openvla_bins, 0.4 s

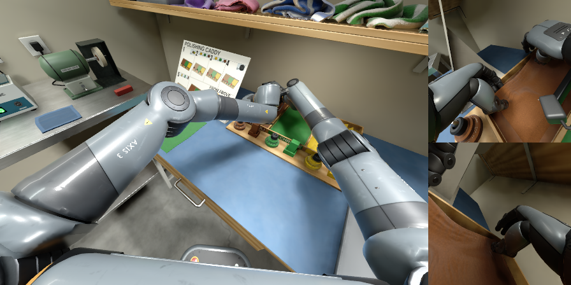R 279 -267 807, -14 3 99, -41 -91 -3, 28, tips 17 25 123, 26 69 125, 6 69 124, -15 70 121. L 189 -155 711, 20 46 86, 48 72 -50, 29, tips 17 -24 124, 26 -69 125, 6 -70 125, -15 -70 121. Base. Head 5 49. Camera 1297, 0 -66 -75

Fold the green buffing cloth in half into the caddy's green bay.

127 125 125 130 125 130 82 128 127 128 128 128 128 128 128 128 128 128 128 127 125 126 135 123 135 81 128 128 128 128 128 128 128 128 128 128 128 128 128 128 128 128 128
